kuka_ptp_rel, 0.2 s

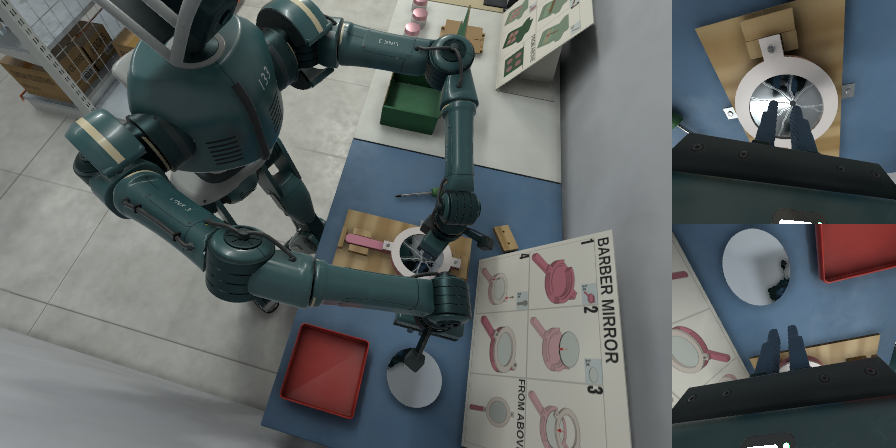R joints 101 -2 -122 43 -58 77 101, 599 -36 136, 0 0 -100, -90 -45 0, 12. L joints 93 30 -109 83 -85 73 -127, 520 156 66, -1 0 -100, 2 -100 0, 18. Torso joints 399. Base. Camera 565 -246 856, -30 34 -89, 75 66 1

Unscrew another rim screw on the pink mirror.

R: PTP_REL {A1 0.04, A2 0.01, A3 -0.01, A4 0.09, A5 -0.01, A6 -0.02, A7 0.06}
L: PTP_REL {A1 -1.76, A2 -2.30, A3 1.73, A4 -11.02, A5 1.52, A6 1.23, A7 -21.62}
